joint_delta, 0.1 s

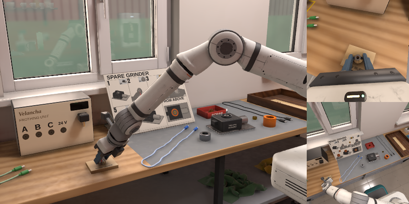R joints -56 61 73 -63 22 -93, 559 604 33, 58 26 -77, 40 -92 0, 31. Torso joints 487. Base. Camera -434 893 525, 86 -44 -27, -46 -89 -2

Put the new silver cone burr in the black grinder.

R500486504521505477489 B500500500
